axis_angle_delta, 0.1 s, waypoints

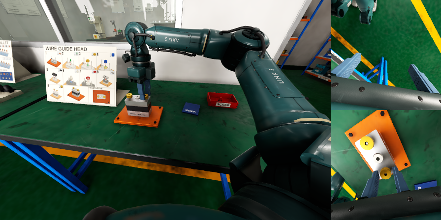R 506 -158 117, 0 1 -100, 61 -79 -1, 32. L 264 388 240, 0 0 -100, 0 100 0, 110. Base. Head -28 37. Camera 106 -41 344, 71 -37 -60, -47 -88 0

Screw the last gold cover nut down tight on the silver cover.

right position: 0.0 0.0 0.0; rotation: 0.00 0.00 1.00 44.0
left position: 0.0 0.0 0.0
base: 0.0 0.0 0.0
head: 0.2 -0.1
